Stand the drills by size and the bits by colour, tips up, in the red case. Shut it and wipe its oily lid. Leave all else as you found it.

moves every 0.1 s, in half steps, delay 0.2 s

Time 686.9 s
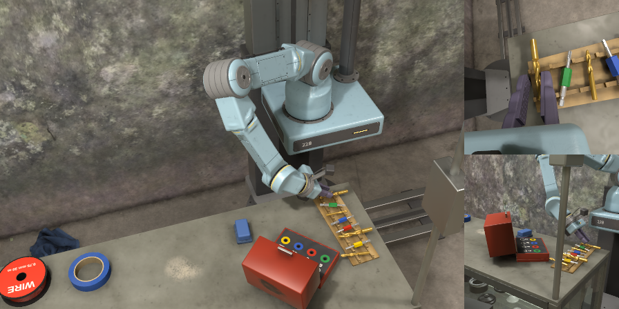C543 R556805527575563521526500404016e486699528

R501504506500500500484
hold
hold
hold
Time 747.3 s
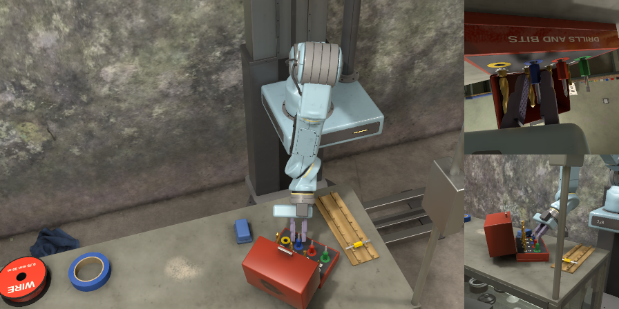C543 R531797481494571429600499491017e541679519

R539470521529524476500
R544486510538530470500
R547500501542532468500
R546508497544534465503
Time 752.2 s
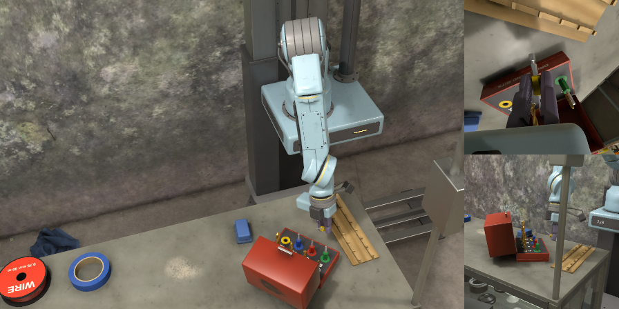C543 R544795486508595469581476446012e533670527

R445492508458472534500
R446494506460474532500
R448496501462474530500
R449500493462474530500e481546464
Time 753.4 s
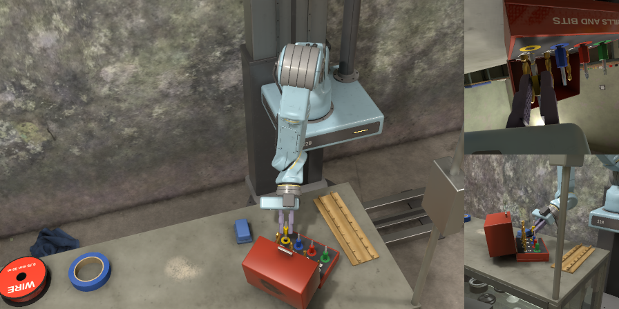C543 R521795484494560420600501492012e529683518

R498504500500502498500
R498508500
R500510500500502498500
R500512500
R500510500
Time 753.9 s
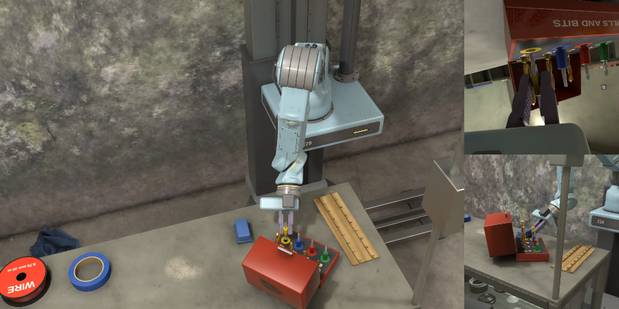C543 R521796484493560420600500491012e529685517

R500512500
R500512500
R500510500
R500510500
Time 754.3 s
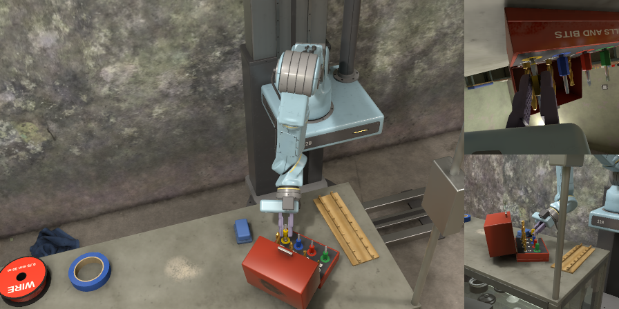C543 R521799483493560420600499491012e528687515

R500512500
R500512500
R502508500
R502504500
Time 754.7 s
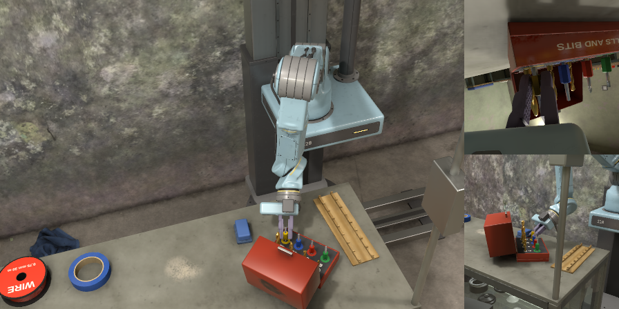C543 R521801483493560420600499491012e528690514

hold
hold
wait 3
R500500500500500500510
R500500500500500500505
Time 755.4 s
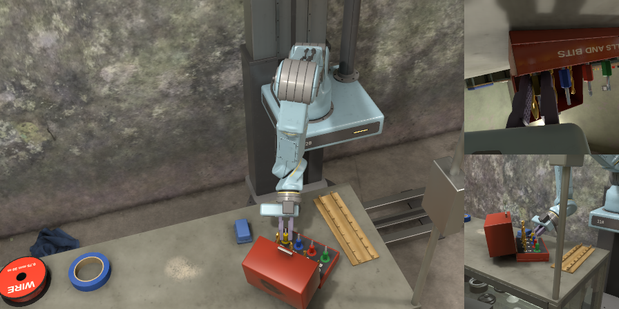C543 R521802483493560420600499491012e528690514

hold
R501494506
R502484512
R505466520499494504500
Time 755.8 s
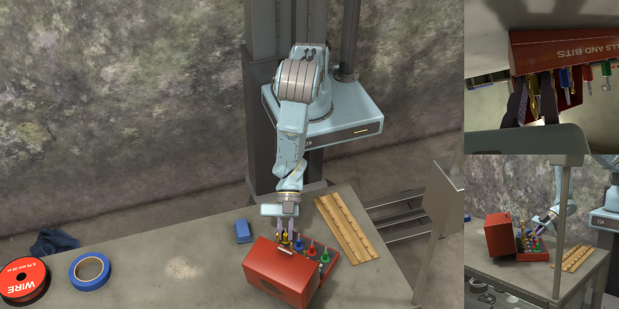C543 R521802484493560420600499491017e528690514

R506446525500486512500
R505436520500472526500
R503440506500456542500
R499450490504444556500
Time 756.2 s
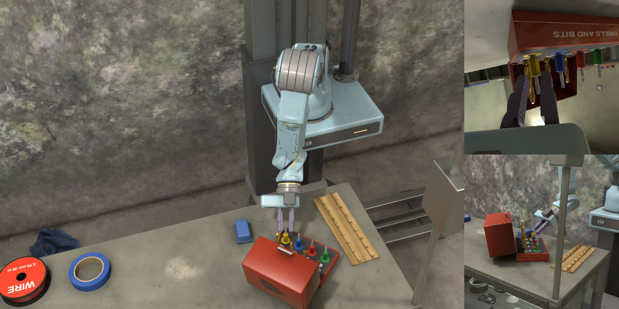C543 R522793488495559420600506499017e531680519

R495458477508436568536
R491466467510434573500
R488470461513434577500e577480517
R488472459517434578500e583488516
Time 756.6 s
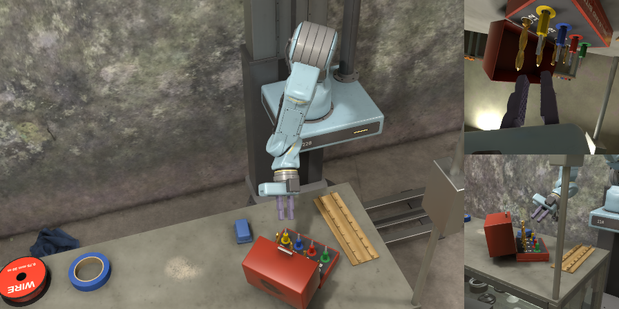C543 R522782485504562422578547541019e543671525

R488472459523434577500e581492517
R486472462525436575500
R486472460529434577500
R488472459531436572500
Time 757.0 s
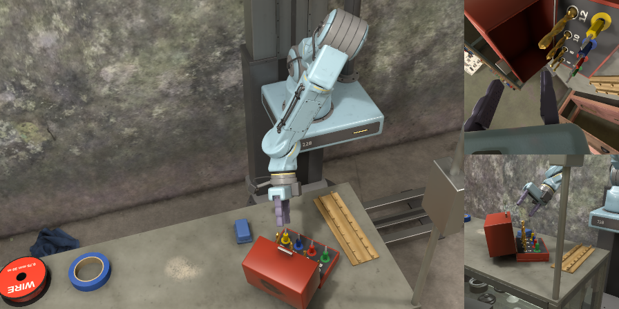C543 R519776476501575433512566574053e560669529

R489474463529442562500e559518502
R489474465531444558500e576542491
R491476467532444554500e573548488
R494478471531450546500
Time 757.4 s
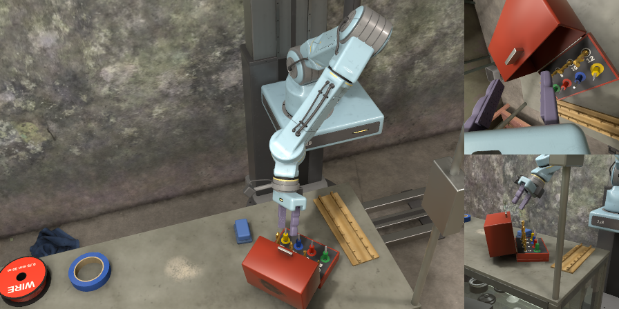C543 R516770468487585448446538575053e574674529

R493484479523464533500
R496492486515478520500
R497496494507490509500
hold
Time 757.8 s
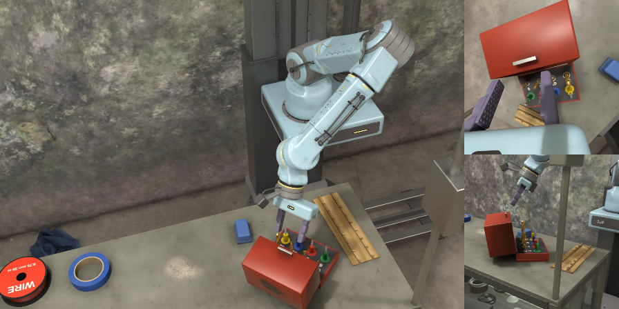C543 R515766462476588459417503556053e582680527

R500500500500500500500
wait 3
R500506498
R497512496
R495520491500498500500
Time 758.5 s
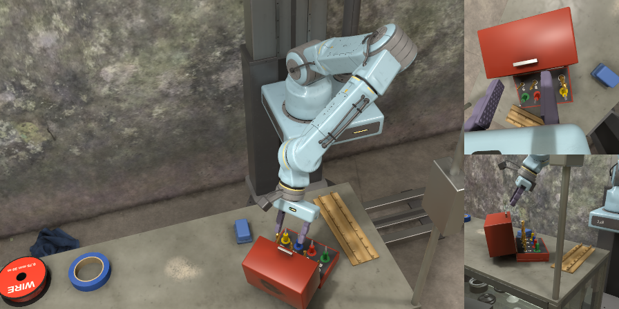C543 R515766461474588460416500554053e582681527

R492528487
R492534485
R492532485
R494524489
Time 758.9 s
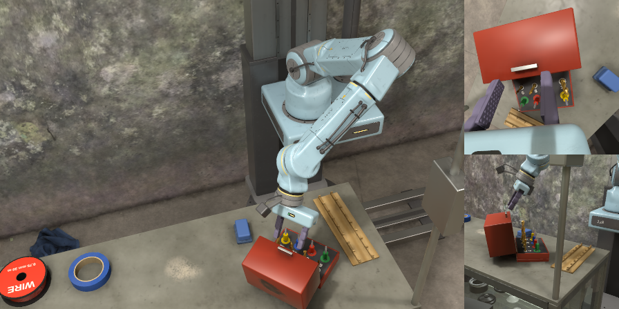C543 R513771459475588460416500554053e580685523

R497514494
R503506495
R505502493500500500480
R505500495
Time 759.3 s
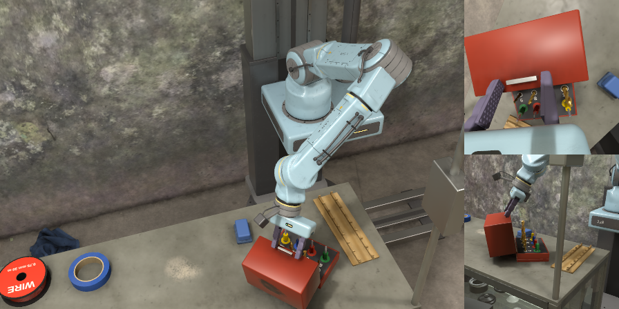C543 R512775457475588460416500554053e579688521

R504498497
R502498500
hold
hold
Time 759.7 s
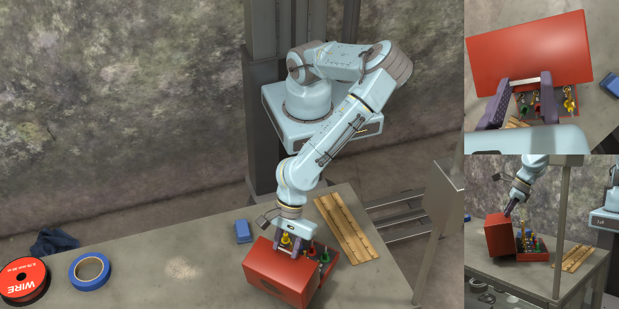C543 R513776456475588460416500554039e580688521

R502498500500498500492
hold
hold
R505496507
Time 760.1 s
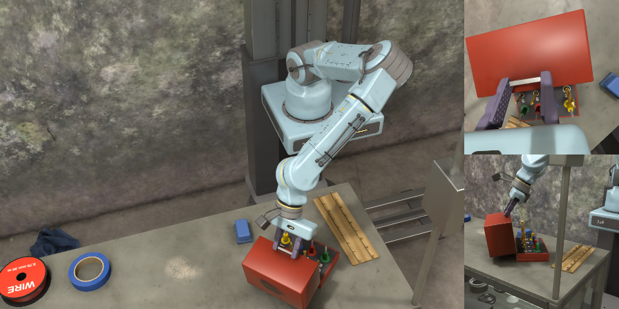C543 R513776456475588460416500554039e580688521

R512494516498498502500
R521492531496498503500
R531494544494498503500e531476532
R538500555493498505500e542480536
